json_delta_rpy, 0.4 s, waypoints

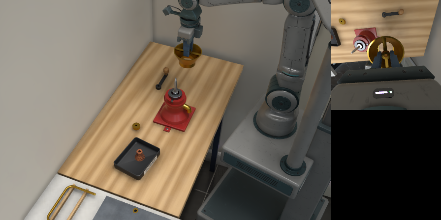R 420 71 236, 0 0 -100, 21 -98 0, 23. Camera -198 1104 1194, 39 -56 -73, -82 -57 0

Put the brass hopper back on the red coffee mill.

{"arm": {"position": {"x": -17.8, "y": 78.2, "z": 46.0}, "rotation": {"roll": 0.1, "pitch": 0.1, "yaw": 0.0}, "grip": 0.00}}
